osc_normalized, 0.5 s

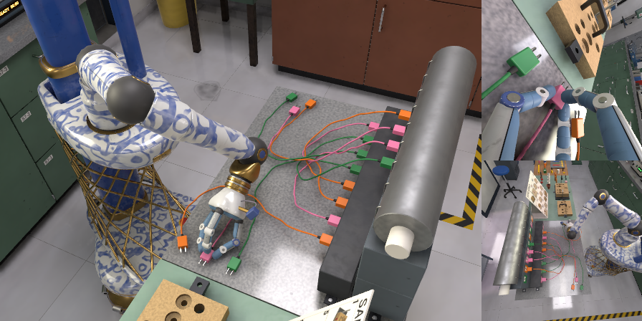R 561 -49 820, 31 -82 -49, -73 -53 44, 14, tips 0 -18 147, 7 4 142, -14 12 146. Base. Camera 1103 -331 1754, -55 40 -73, 64 77 -6

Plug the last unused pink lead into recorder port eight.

[-0.018, 0.068, 0.343, 0.007, -0.001, 0.183, 1.00, 0.000, 0.000, 0.000, 0.000, 0.000, 0.000, 0.000, 0.000, 0.000, 0.000, 0.000, 0.000]
